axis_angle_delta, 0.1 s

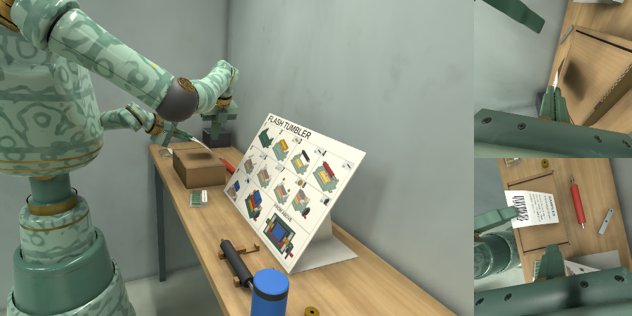R 487 -1 181, 1 35 -94, 100 -1 1, 0. L 419 87 156, 87 25 -42, -43 0 -90, 0. Base. Camera 167 -911 442, 38 86 -33, 92 -39 5

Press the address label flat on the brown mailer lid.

right position: 0.1 0.4 -0.2
left position: -0.2 0.3 -2.0; rotation: 0.28 0.93 -0.22 0.1; gripper: 0.0
base: 0.0 0.0 0.0
